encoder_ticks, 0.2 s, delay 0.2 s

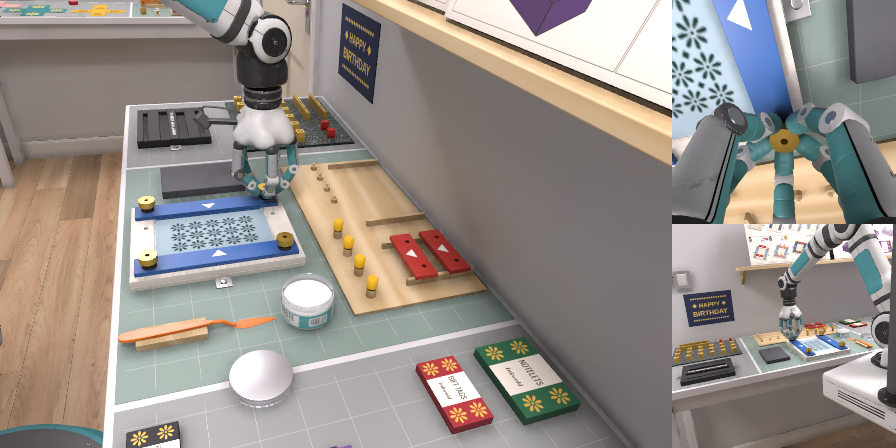R joints -1 21 101 0 57 -4, 585 6 41, -1 -1 -100, 100 8 -1, 20, tips 0 -17 145, 17 -6 145, 11 15 145, -11 15 145, -16 -6 145. Torso joints 505. Base. Camera 230 -668 462, 51 66 -55, 81 -58 6
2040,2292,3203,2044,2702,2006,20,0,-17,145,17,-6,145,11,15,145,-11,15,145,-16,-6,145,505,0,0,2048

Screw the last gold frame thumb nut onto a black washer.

2041,2292,3198,2048,2705,2556,5,0,-3,137,-1,2,133,-2,-2,132,1,-3,132,3,1,133,505,0,0,2048
